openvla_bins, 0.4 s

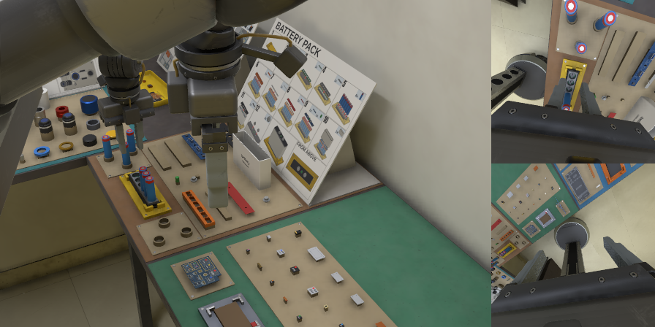R -35 2 741, 1 83 55, 10 55 -83, 110. L -257 -41 1467, 1 84 55, 89 -26 37, 29. Base. Camera 868, -1 -83 -55

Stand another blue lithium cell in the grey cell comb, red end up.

128 128 128 128 128 128 255 111 118 164 128 128 128 67 128 128 128
